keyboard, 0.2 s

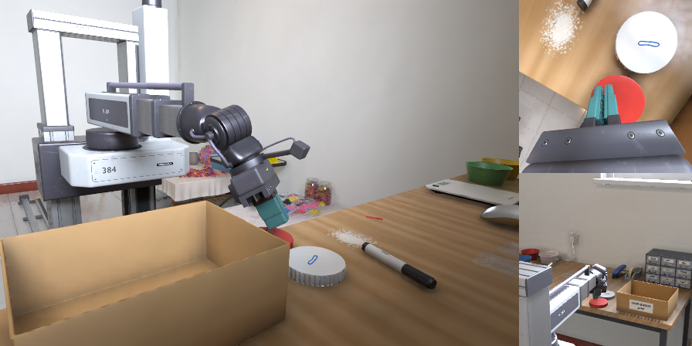R 39 216 566, 50 86 -12, -23 0 -97, 3. Camera 265, 1 23 97, 100 -4 0

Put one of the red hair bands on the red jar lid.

> d1 f5 i1 j4 z3
